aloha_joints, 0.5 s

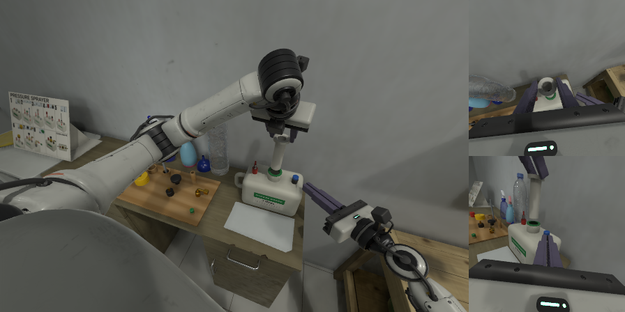R joints 34 25 -52 88 -86 20 -54, 568 65 159, 48 86 -17, 87 -49 0, 3. L joints 69 32 -50 110 -138 108 60, 575 184 310, 61 10 -79, 15 -99 0, 48. Torso joints 365. Base. Head 36 40. Camera 139 50 594, 62 44 -64, 58 -81 0
[1.211, 0.553, -0.871, 1.915, -2.412, 1.890, 1.052, 0.38, 0.591, 0.439, -0.912, 1.539, -1.504, 0.350, -0.938, 0.03, 0.365, 0.000, 0.000, 0.000, 0.620, 0.699]

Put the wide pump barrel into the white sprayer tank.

[1.192, 0.558, -0.880, 1.917, -2.425, 1.875, 1.058, 0.30, 0.591, 0.438, -0.912, 1.539, -1.504, 0.350, -0.939, 0.05, 0.365, 0.000, 0.000, 0.000, 0.618, 0.699]
